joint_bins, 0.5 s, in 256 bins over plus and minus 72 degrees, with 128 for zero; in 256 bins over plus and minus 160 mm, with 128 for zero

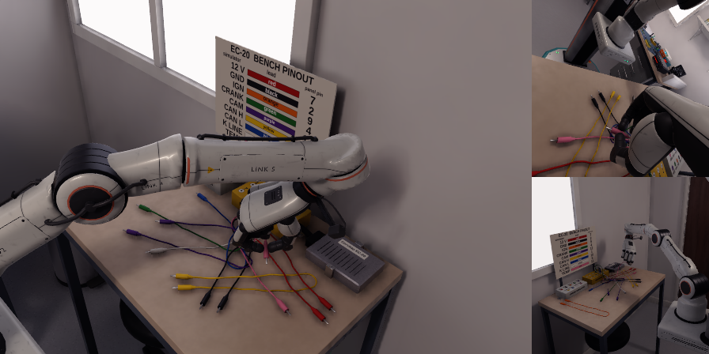R joints 34 51 45 -96 -151 75, 604 -282 108, 22 12 -97, -66 74 -6, 0, tips 25 53 154, 26 80 156, 9 62 100, -14 58 89, -30 56 80. Torso joints 441. Base. Camera 54 -709 778, 64 52 -57, 66 -75 6

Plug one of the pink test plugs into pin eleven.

135 134 126 167 138 105 0 128 129 128 129 126 127 128 128 128 128 128 128 128 128 128 128 128 128 128
